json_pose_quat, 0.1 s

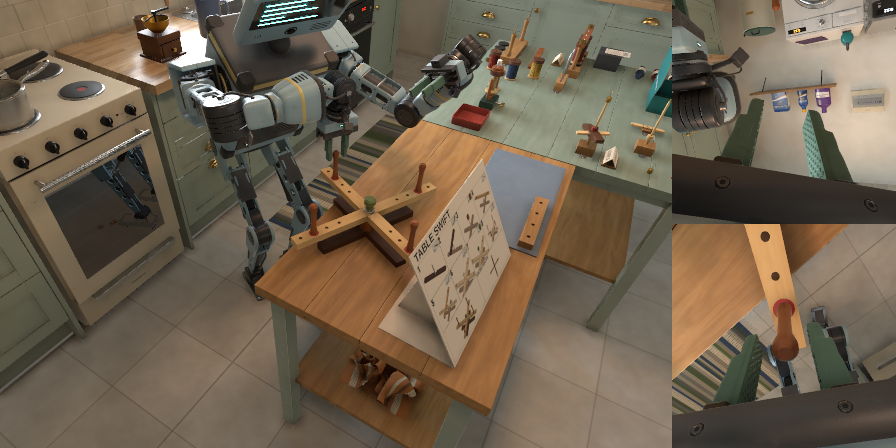R 442 0 947, 0 -1 -100, -8 -100 1, 40. L 576 168 1152, 11 -96 -27, 94 1 35, 36. Base. Camera 1324 -670 1661, -59 46 -67, 59 81 3
{"right": {"position": [0.442, 0.000, 0.947], "rotation": [0.004, 0.999, -0.041, -0.001], "gripper": 0.040}, "left": {"position": [0.576, 0.168, 1.152], "rotation": [0.515, 0.632, 0.487, -0.312], "gripper": 0.036}, "base": [0.000, 0.000, 0.000]}

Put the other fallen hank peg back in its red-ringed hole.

{"right": {"position": [0.443, -0.002, 0.986], "rotation": [-0.001, 0.999, -0.041, -0.001], "gripper": 0.080}, "left": {"position": [0.575, 0.168, 1.152]}}
